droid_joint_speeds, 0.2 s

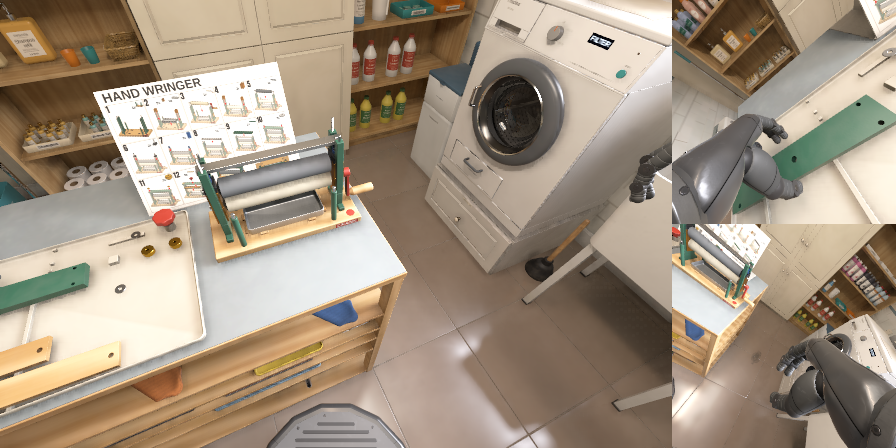R joints 99 100 -71 121 101 -77 3, 325 -405 1166, 0 0 -100, 94 35 0, 33, tips 15 23 125, 24 70 126, 6 71 126, -10 40 66, -21 39 60. L joints 86 97 -114 78 93 -26 5, 339 690 895, 1 0 -100, -92 -39 0, 68, tips 15 -5 125, 23 -88 126, 6 -89 125, -10 -40 66, -21 -39 60. Torso joints 351. Base. Head 0 50. Camera 70 1 1438, 64 0 -77, 0 -100 0

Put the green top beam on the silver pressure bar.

[-0.01, -0.02, -0.01, -0.02, -0.02, 0.02, -0.01, 0.65, 0.000, 0.000, 0.000, 0.000, 0.000, 0.000, 0.000, 0.000, 0.000, 0.000, 0.000, 0.000, 0.000, 0.000, 0.000, -0.01, -0.02, -0.01, -0.01, 0.00, 0.01, 0.01, 0.29, 0.000, 0.000, 0.000, 0.000, 0.000, 0.000, 0.000, 0.000, 0.000, 0.000, 0.000, 0.000, 0.000, 0.000, 0.000, 0.000, 0.000, 0.000, 0.00, 0.00, 0.00]
